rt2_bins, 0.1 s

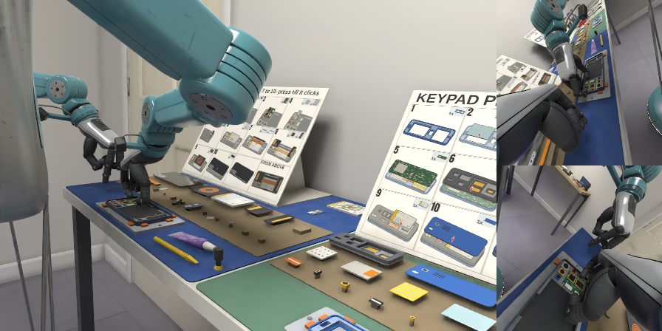R 344 99 7, 0 1 -100, 0 100 1, 21, tips 16 21 107, 17 71 108, 6 43 73. L 320 214 41, 0 0 -100, -59 80 0, 0, tips 21 -45 80, 17 -48 125, 6 -44 74. Base. Camera 24 -680 252, 61 77 -19, 78 -62 4

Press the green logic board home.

0 128 128 133 128 128 128 196 128 128 128 128 128 128 128 128 128 128 128 128 128 128 128 255 128 128 128 128 128 128 128 128 128 128 128 128
